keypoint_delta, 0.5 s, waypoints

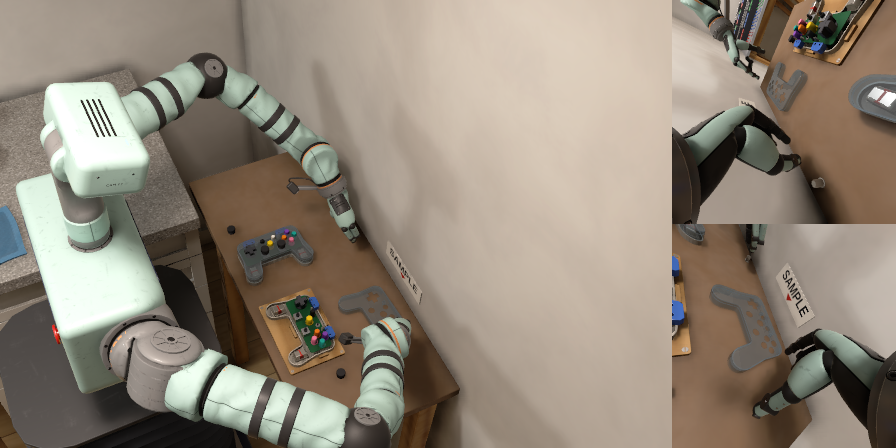R 156 1388 795, 0 100 0, 49 0 87, 54, tips 12 -7 104, 12 84 105, 5 37 62. L 70 1391 1087, 26 96 12, -43 0 90, 10, tips 12 -24 104, 13 -55 105, 5 -37 62. Base. Camera 1452, 2 78 63, 100 -3 0

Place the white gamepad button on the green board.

R500500500t500500500i500500500m500500500 L503518539513496507513496507t500500500i500500500m500500500 B500500500
